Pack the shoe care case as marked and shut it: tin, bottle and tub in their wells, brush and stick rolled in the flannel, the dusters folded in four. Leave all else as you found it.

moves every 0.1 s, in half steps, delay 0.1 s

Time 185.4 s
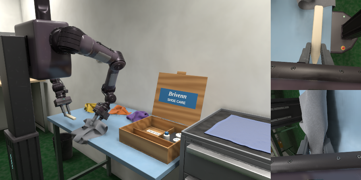C512 R431620540451571449549571551026e472514524 L380613575539586467429504429023e302498604

R513504510 L525488471513514478500
R513504512 L528490467513514478500
R510502509 L531490464513516478500
R506500504 L533492463514516477500
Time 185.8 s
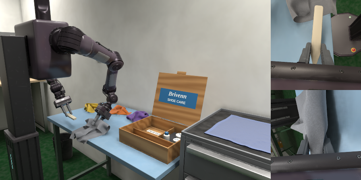C512 R433621543451570449549571551026e469515526 L385611569548582470424522438023e302499604

L534494460514516475500
L535494458512516476500
L537496457513516478500
L540496456513516478500e533532512
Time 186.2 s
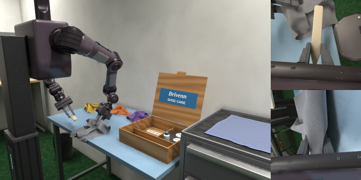C512 R434622544451571449549571551026e468515526 L394610560560575471423543453023e306505605

L544500450510516477500
L547508446508514477500
L547516444506514478500
L542522450507514480500
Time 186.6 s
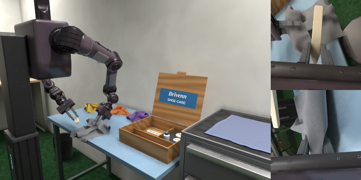C512 R434622544451571449549571551026e468515526 L404611549568566468427560466023e315516607

L531532464505510485500
L518538480503506492500
L509534490
L504524494
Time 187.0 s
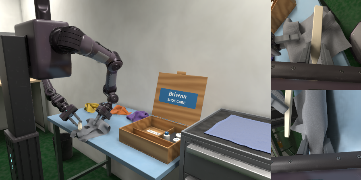C512 R434622544451571449549571551026e468515527 L410618543572560465431567473023e322524606

L500512496
hold
hold
hold
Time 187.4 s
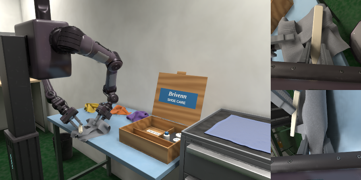C512 R434622544451571449549571551026e468515527 L410621542572560465431567473023e323527605

L499500498
hold
L499500498
L499502498
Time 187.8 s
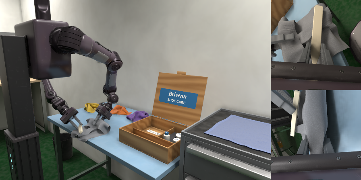C512 R434622544451571449549571551026e468515527 L410622542572560465431567473023e323527605

hold
hold
L501500497
L499502498
L496502500
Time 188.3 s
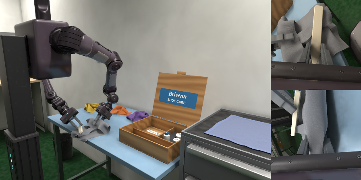C512 R434622544451571449549571551026e468515527 L410622542572560466431567473023e323527605

L491502504
L485502506
L484502509
L484502509
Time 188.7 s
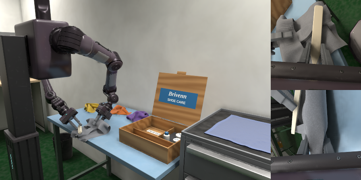C512 R434622544451571449549571551026e468515527 L408623544572560466431567473023e322526605

L482502509
L481502512
L481502512
L480502510
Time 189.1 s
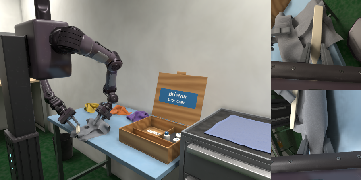C512 R434622544451571449549571551026e468515527 L404623547572560465431567473023e319524605

L480504510
L482504509
L484504509
L488504507
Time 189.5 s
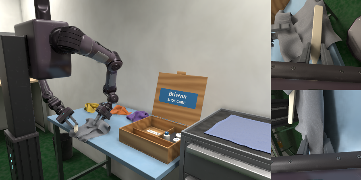C512 R434622544451571449549571551026e468515527 L400623549572560465431567473023e317522605

L491504504
hold
hold
hold
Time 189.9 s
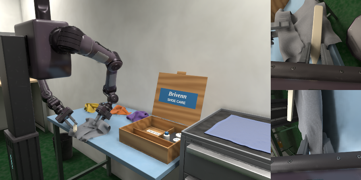C512 R434622544451571449549571551026e468515527 L399623550572560465431567473023e316521605

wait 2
L497502499
L496502502
L493502503
L490502506
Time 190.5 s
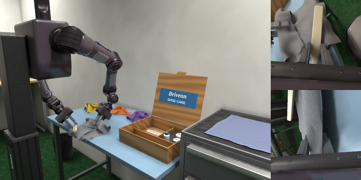C512 R434622544451571449548571551026e468515527 L399623551572560465431567473023e316521605

L489502509
L487504512
L485504510
L487502510
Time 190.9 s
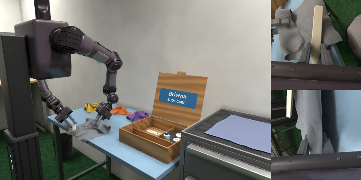C512 R434622544451571449548571551026e468515527 L397623553573559465432568473023e315520605

L490504506
hold
hold
hold
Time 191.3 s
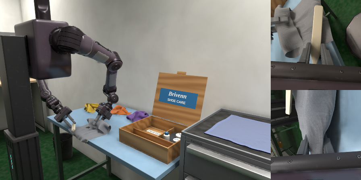C512 R434622544451571449549571551026e468515527 L395624554572560465431567473023e314519605

hold
hold
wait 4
L501486497
L501476497501498502500
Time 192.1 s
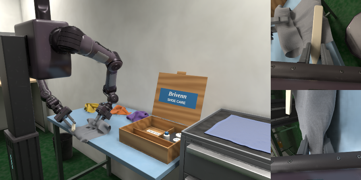C512 R434622544451571449549571551026e468515527 L395624554572560465431567473023e314519605

L506476493498494505500
L509482490494490513500
L513488488490486519500
L515494490490484523500
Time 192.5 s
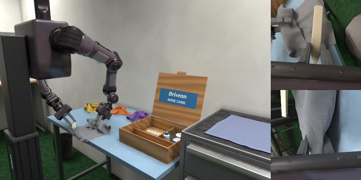C512 R434622544451571449549571551026e468515527 L397619553569564468428561467023e312515606

L516496491490484523500
L518498491490482523500
L519498488491482525500
L520498485491484525500
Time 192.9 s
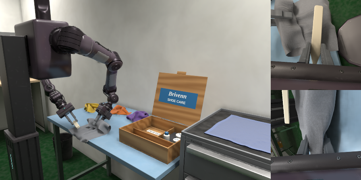C512 R434622544451571449549571551026e468515527 L400619552562573471424546454023e314516606

L523500487492484523500
L526502483490482523500
L532504478488484524500
L537504474486484523500
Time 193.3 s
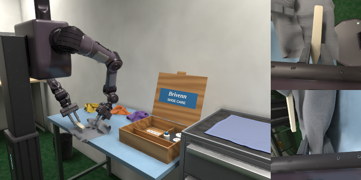C512 R434622544451571449549571551026e468515527 L405619549551581472424528441023e320520608

L540506471486484523500e568526507
L540510471485486521500
L531516476486488519500
L517520482491490515500
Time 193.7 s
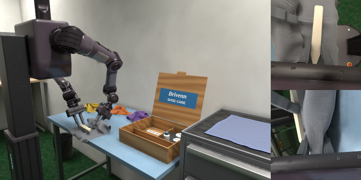C512 R434622544451571449549571551026e468515527 L415621543539586468429506430023e336527609

L506522489
L501520493498498501500
L500512496
hold
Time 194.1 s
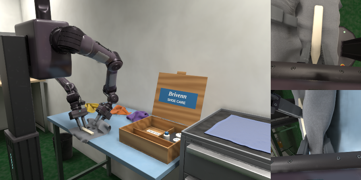C512 R434622544451571449549571551026e468515527 L416626541536587466432500427023e339530607

hold
hold
L499498498500500500511
hold
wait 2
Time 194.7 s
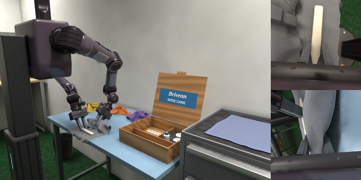C512 R434622544451571449549571551026e468515527 L416626541536587466432500427023e339530607

L499500498
hold
hold
hold
L496484502
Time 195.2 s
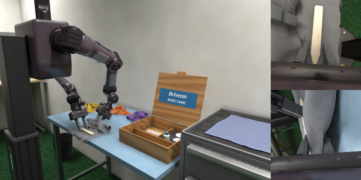C512 R434622544451571449549571551026e468515527 L416626541537587466432500427034e339530607

L489468509500502500511
L475462519496502495500
L461464531490502491522
L449470540488500487500
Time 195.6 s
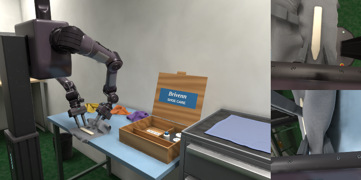C512 R434622544451571449549571551026e468515527 L412620545538585463431500428037e329523609

L443478545487500484528
L439490546485500484500
L442496547485500484515
L448502543486500486500
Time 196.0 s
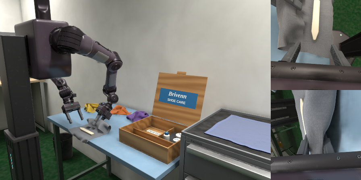C512 R434622544451571449549571551026e468515527 L401616554546577456431500428072e316514608

L455508538489500489505
L468510528493500492500
L476508516493500494500
L488504507
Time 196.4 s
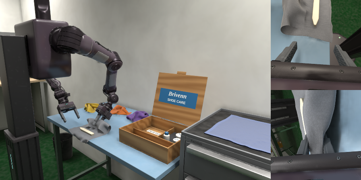C512 R434622544451571449549571551026e468515526 L391617563552569450431500428090e309509606

hold
hold
hold
R498492494
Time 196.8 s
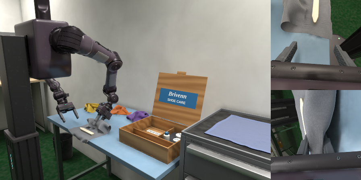C512 R434622544451571449549571551026e468515526 L389618564553567449431500428090e308509606

R495484493
R494478490
R490474485
R487474479501500497500
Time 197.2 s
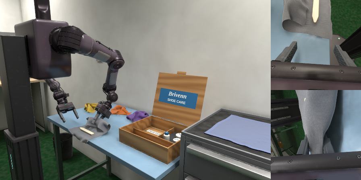C512 R433618543451571449549571551026e471513525 L389618564553567449431500428090e308509606

R485476478
R479478476503500497500
R479482476505500496500
R479490474508500493500
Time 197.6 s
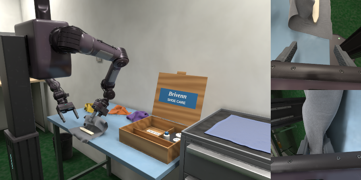C512 R429613538453573450551568553026e478510521 L389618564553567449431500428090e308509606

R479498474511500489500
R479502476513500488500
R484504481513500488500
R488504486511500491500
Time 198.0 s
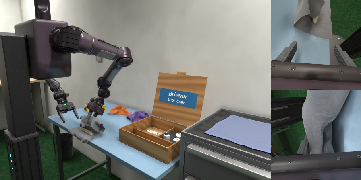C512 R424613534459580457556560558026e483508516 L389618564553567449431500428090e308509606

R492502490509500494500
R495500493
hold
hold
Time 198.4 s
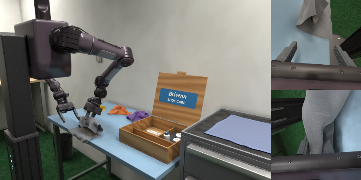C512 R423614532462584461558554561026e485508514 L389618564553567449431500428090e308509606

hold
hold
R498504494499500498500
R494508491
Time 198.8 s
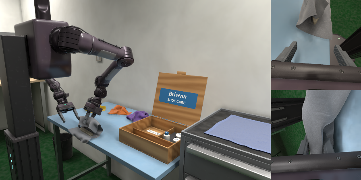C512 R423614532462584461558555561026e485508514 L389618564553567449431500428090e308509606

R493512488
R490516487
R494518490507500495500
R496518495513498488500
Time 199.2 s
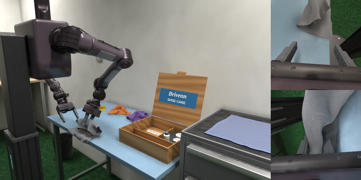C512 R421618530464585462559552561026e484511514 L389618564553567449431500428090e308509606

R498516496516498485500
R501512497517500484500
R502510499517500484500
R504510500517500484500
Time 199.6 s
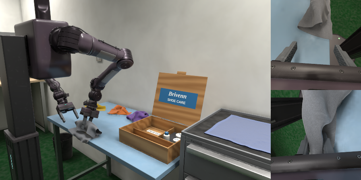C512 R421621530475593473564537567026e485511513 L389618564553567449431500428090e308509606

R503508503517500484500
R503506503516500485500
R504506500514500486500
R504504498513500488500
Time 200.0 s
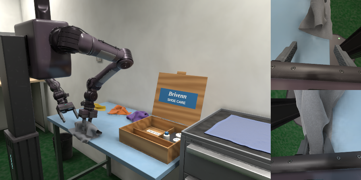C512 R422623531486598484567521571026e484511514 L389618564553567449431500428090e308509606

R502500499510500492500
R500498500507500495500
R500500500503500497500
hold
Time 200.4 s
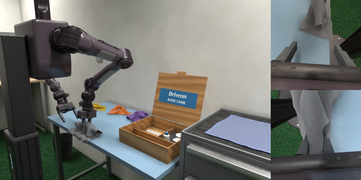C512 R422623531491599489568514572026e484511514 L389618564553567449431500428090e308509606

hold
hold
R502500499506500498500
R504500500509500494500
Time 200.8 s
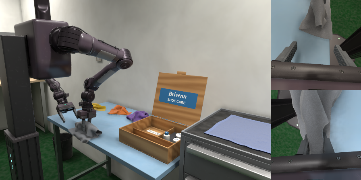C512 R422623532491599490568514572026e484511514 L389618564553567449431500428090e308509606

R505500502511500489500
R506502504514500488500
R509502507516500487500
R511500511514500488500
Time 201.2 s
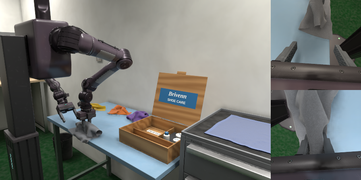C512 R424624533499600499569501572026e483511515 L389618564553567449431500428090e308509606

R513500512509500490500
R515500511506500493500
R516500513
R514500514504500498500
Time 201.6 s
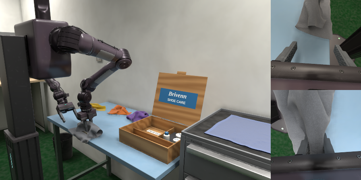C512 R427624536506600506569492572026e482511516 L389618564553567449431500428090e308509606

R513498512504500498500
R512500508e505506491
R509500505501500497500e506514487 Le506498504
R506500504e504512490
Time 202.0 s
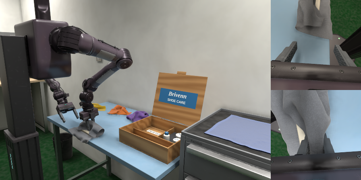C512 R429624539507599507568490572026e483512514 L389618564553567449431500428090e309509606

Re501510493
hold
hold
hold
R498490496497500503500
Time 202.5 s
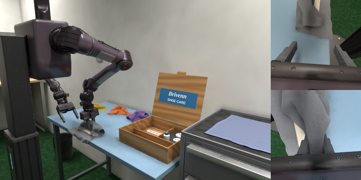C512 R430624539507599507568490572026e484513513 L389618564553567449431500428090e309508606

R498480494494500507500
R495474493488500513500
R492470490483500518500
R484470483482500518500
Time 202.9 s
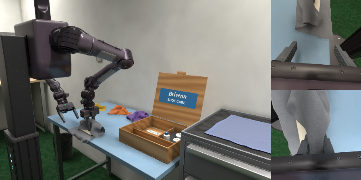C512 R429621539502600502569497572026e486511512 L389618564553567449431500428090e309509606

R479476474481500516500
R473486470486500512500
R472494468
R475504471509500494500
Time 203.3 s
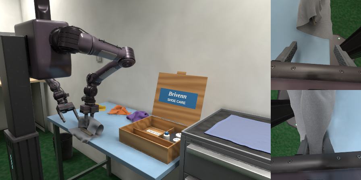C512 R424615534489599489568516572026e487510511 L389618564553567449431500428090e309508606

R483512479519500484500
R488516486521500478500
R492516490521500478500
R498514494523500478500
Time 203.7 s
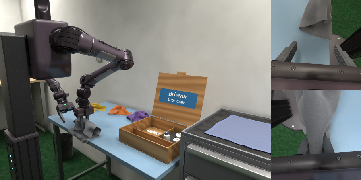C512 R421618530499600499569501572026e484513513 L389618564553567449431500428090e309508606

R500512496523500478500
R502514499522500480500
R502514499522500480500
R503514501520500481500
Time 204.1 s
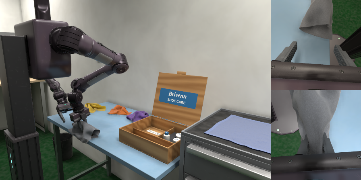C512 R421622530517597519567475570026e475520519 L389618564553567449431500428090e309508606

R503514503517500482500
R506510504514500486500
R504506505510500492500
R502504499505500496500
